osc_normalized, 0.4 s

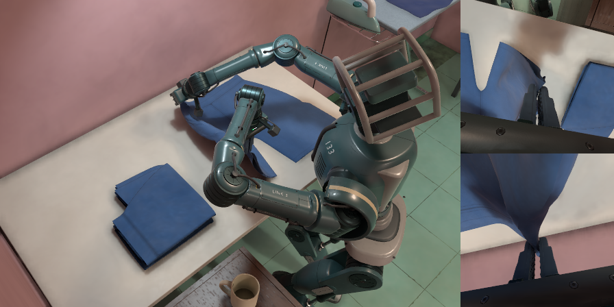R 701 -187 929, 55 -29 -78, 47 88 0, 9. L 359 37 1044, 0 1 -100, 47 88 1, 5. Base. Camera 104 920 2107, 21 -61 -77, -93 -36 3

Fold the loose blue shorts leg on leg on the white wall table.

[-0.015, -0.034, 0.054, 0.000, 0.000, 0.000, 0.92, -0.084, -0.199, 0.152, 0.000, 0.000, 0.000, 1.00, 0.000, 0.000, 0.000]
